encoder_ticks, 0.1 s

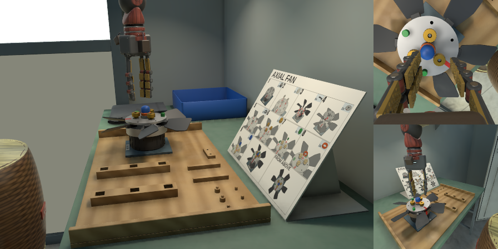R joints -14 -3 29 98 0 55 67, 511 123 204, 0 0 -100, -79 -61 0, 48. Torso joints 146. Base. Camera 416 -909 387, 23 93 -28, 97 -24 -3
1885,2019,2375,3165,2045,2679,2807,48,146,0,0,2048

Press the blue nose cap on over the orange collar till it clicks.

1885,1952,2359,3210,2048,2724,2805,88,146,0,0,2048
